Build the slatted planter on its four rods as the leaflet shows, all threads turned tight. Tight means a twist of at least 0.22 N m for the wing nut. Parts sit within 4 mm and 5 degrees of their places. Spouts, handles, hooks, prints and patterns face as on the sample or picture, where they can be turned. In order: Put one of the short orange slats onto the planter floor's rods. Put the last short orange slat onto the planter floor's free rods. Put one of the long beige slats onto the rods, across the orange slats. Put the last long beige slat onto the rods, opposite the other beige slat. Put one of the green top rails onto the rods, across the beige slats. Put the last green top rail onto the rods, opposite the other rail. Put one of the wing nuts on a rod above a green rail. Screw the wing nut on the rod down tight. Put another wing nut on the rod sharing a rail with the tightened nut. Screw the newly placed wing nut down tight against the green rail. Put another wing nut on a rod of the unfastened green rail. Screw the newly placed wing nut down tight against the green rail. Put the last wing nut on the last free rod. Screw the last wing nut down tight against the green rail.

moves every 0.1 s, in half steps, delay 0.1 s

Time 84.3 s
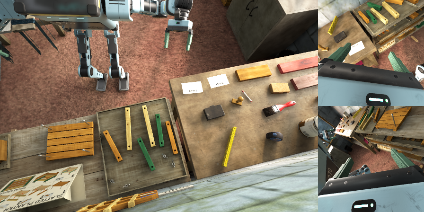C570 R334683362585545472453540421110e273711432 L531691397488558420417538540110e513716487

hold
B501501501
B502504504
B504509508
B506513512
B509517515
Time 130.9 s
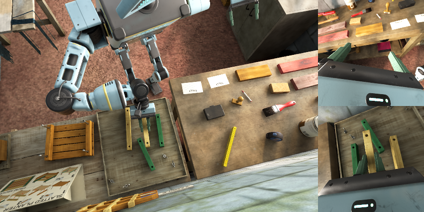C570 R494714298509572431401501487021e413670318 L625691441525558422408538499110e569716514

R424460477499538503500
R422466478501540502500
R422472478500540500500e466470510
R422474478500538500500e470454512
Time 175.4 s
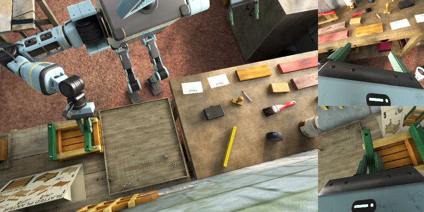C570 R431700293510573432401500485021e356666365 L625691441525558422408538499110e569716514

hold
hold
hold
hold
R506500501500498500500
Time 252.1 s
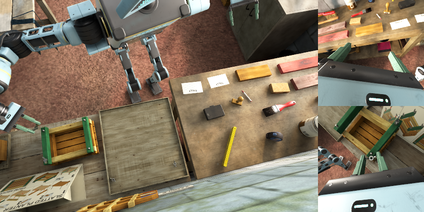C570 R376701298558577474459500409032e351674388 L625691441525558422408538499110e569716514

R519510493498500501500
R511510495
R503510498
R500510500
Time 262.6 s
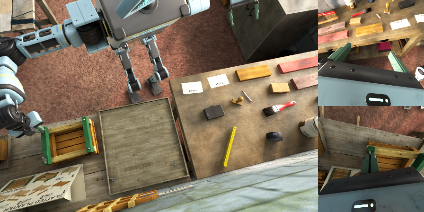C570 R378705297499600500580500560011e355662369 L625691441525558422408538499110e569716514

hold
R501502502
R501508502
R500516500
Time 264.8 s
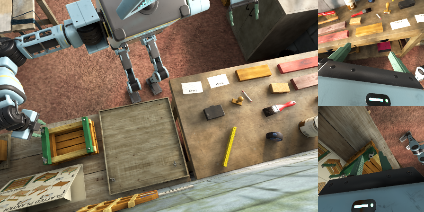C570 R378705297499600502507498600044e355662368 L625691441525558422408538499110e569717514

R502500499502388499500
R502500499502388496500e501504497 Le499500498
R500500500502390496500
R499500498501388497500
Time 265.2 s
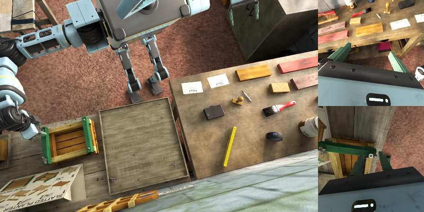C570 R379704297499600502430498572044e355662368 L625691441525558422408538499110e569716514

R500500500501388497500
R500500500502388496500
R500500500502390496500e499504498
R500500500501390497500
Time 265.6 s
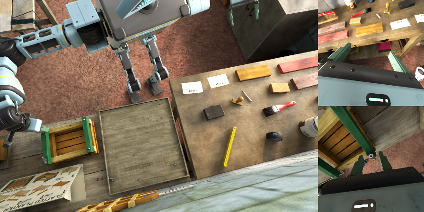C570 R379705297499600502400499497044e355662368 L625691441525558422408538499110e569717514

R500500500501388497500
R500500500501388497500
R500500500501388497500
R500500500502388499500e501504497 Le499500498
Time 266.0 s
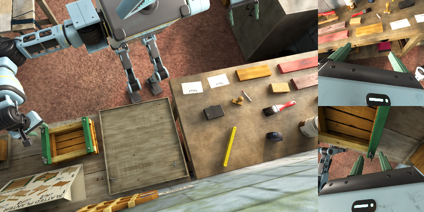C570 R379705296499600502435501424044e355662368 L625691441525558422408538499110e569717514

R500500500503390498500
R501500497502390496500
R500502500502390496500
R500500500501388497500
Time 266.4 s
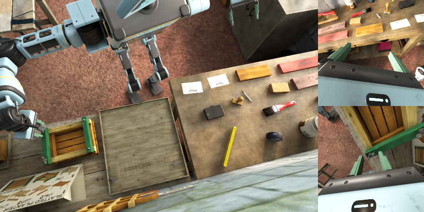C570 R379705296499600502513503401044e355662367 L625691441525558422408538499110e569717514

R500500500501388497500
R500500500501388497500e499504498
R500500500502388496500 Le496496505
R500498500503388498500
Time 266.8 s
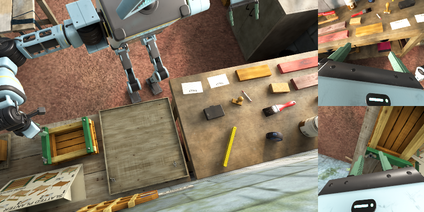C570 R379705296499600502582502443044e355662368 L625691441525558422408538499110e569717514

R500500500502388499500e501504497 Le498496501
R500502500501396497500
R499500498501434497500
R500500500
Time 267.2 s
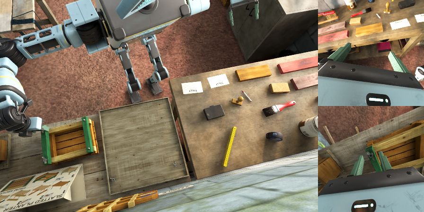C570 R379705296499600502599501516044e355662368 L625691441525558422408538499110e569716514

hold
R500500500500500500460
R500500500500500500460
R500500500500500500466
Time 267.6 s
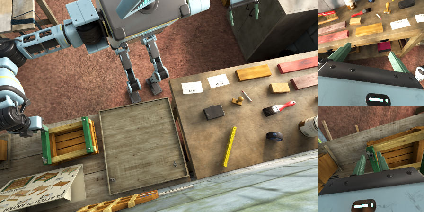C570 R379705296498600502598501521027e355662367 L625691441525558422408538499110e569716514

hold
hold
hold
hold
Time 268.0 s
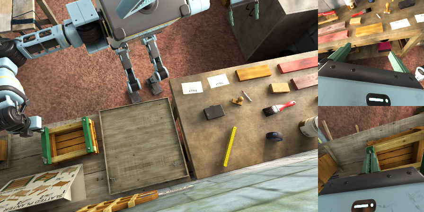C570 R379705296498600502598501521002e355662367 L625691441525558422408538499110e569716514

R500508500
R500514500500508500500
R500516500498546501500
R500516500499588503500
R502516499499606503500
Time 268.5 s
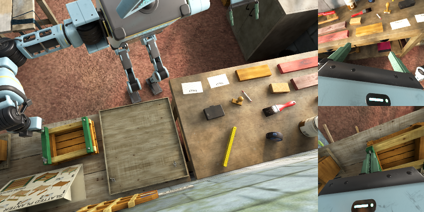C570 R379705296498600502600502506002e355662367 L625691441525558422408538499110e569716514

R502516499498610504500
R502516499498612504500e497504502
R502516499496612505500e498506504
R502516499496612505500e497504507
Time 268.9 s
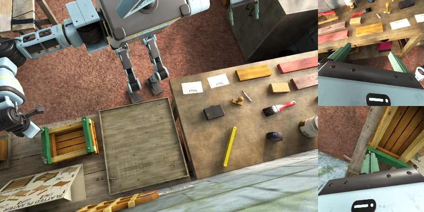C570 R378705296499600503574503433002e355662367 L625691441525558422408538499110e569716514

R503516498497612507500e498502504
R503516498497612507500e499500503
R503516498497612507500e498502501
R502516499500612507500
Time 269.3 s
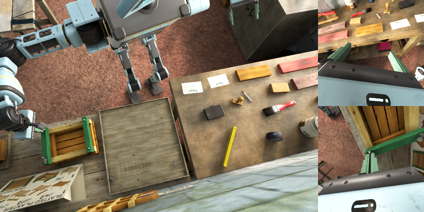C570 R378705296500600502500502400003e355662368 L625691441525558422408538499110e569716514

R501516497502610506500
R501516497502612506500
R501516497502612506500
R501516497502612506500
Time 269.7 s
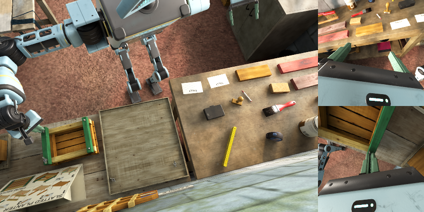C570 R379705297500600501427501432002e355662369 L625691441525558422408538499110e569716514

R500516496503612505500e502504492
R500516496503612505500e501504490
R500516496502612503500e502502492
R500516496502612503500e500502496
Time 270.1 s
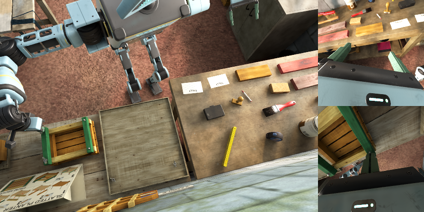C570 R379705297499600501400499508002e355662368 L625691441524558422408538499110e569716514

R498516497502612503500
R498516497500612504500
R498516497499610503500
R498516497499612506500
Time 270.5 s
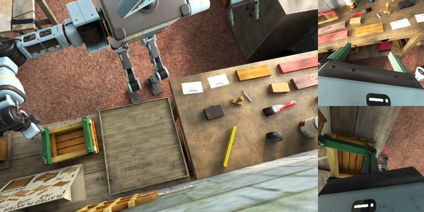C570 R379705297499600502438498579002e355662368 L625691441525558422408538499110e569716514

R496516498499612506500
R496516498500614507500e498504501
R496516498500606507500e499506498
R497516499502566506500
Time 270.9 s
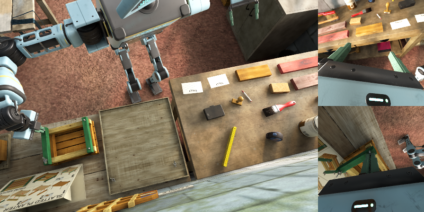C570 R379705296501600501516499599002e355662368 L625691441525558422408538499110e569716514

hold
R496516500503504505500
R496516500503502505500
hold
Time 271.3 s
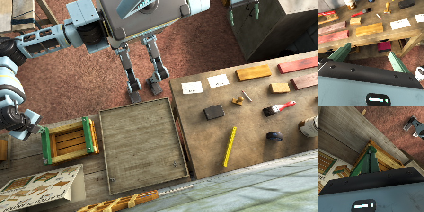C570 R379705296501600501543499590002e355662368 L625691441525558422408538499110e569716514

hold
R497516499502500503500
R497516499502506503500
R497516499502530503500
R497516499502556503500
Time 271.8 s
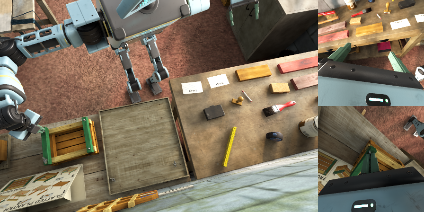C570 R379705296501600500545499589002e355662368 L625691441525558422408538499110e569716514

R496516500502570503500
R496516500502568503500
R498516501502544503500
hold
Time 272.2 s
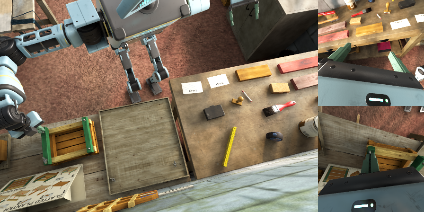C570 R379705296501600500580500561002e355662369 L625691441525558422408538499110e569716514

hold
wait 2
R498508501501500502500
R500502500500500500540
R500500500500500500540
